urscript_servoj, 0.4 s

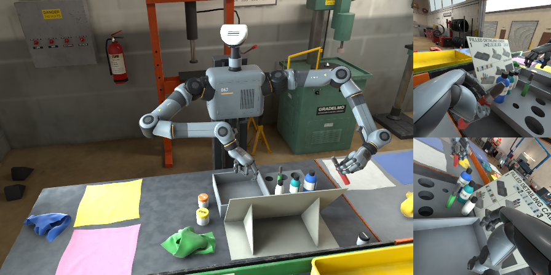R joints 42 60 -59 135 43 -62 38, 466 -36 971, 1 0 -100, 70 71 1, 74, tips 16 2 123, 28 92 125, 6 93 125, -13 40 67. L joints 65 93 -113 79 11 64 104, 486 398 968, -25 -66 -71, -89 45 -10, 16, tips 16 -32 124, 25 -65 124, 6 -65 125, -14 -42 56. Torso joints 695. Base. Camera 1511 -302 1782, -86 8 -50, 12 99 -4
servoj([0.7365, 1.0415, -1.0300, 2.3475, 0.7439, -1.0753, 0.6674]) # right
rq_move(58) # right
set_thumb([0.016, 0.002, 0.123]) # right
set_index([0.028, 0.092, 0.125]) # right
set_middle([0.006, 0.093, 0.125]) # right
set_ring([-0.013, 0.040, 0.067]) # right
servoj([1.1293, 1.6240, -1.9798, 1.3786, 0.1937, 1.1162, 1.8071]) # left
rq_move(211) # left
set_thumb([0.016, -0.032, 0.124]) # left
set_index([0.025, -0.065, 0.124]) # left
set_middle([0.006, -0.065, 0.125]) # left
set_ring([-0.014, -0.042, 0.056]) # left
set_torso([0.695])
set_base([0.000, 0.000, 0.0000])

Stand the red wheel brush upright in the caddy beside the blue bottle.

servoj([0.7361, 1.0420, -1.0297, 2.3471, 0.7443, -1.0742, 0.6668]) # right
rq_move(57) # right
set_thumb([0.016, 0.001, 0.123]) # right
set_index([0.027, 0.092, 0.125]) # right
servoj([1.0615, 1.7625, -1.9792, 1.6033, 0.3548, 1.0062, 1.8380]) # left
rq_move(250) # left
set_thumb([0.019, -0.053, 0.116]) # left
set_index([0.024, -0.056, 0.121]) # left
set_middle([0.006, -0.054, 0.120]) # left
set_ring([-0.013, -0.042, 0.056]) # left
set_base([0.000, 0.000, 0.0004])
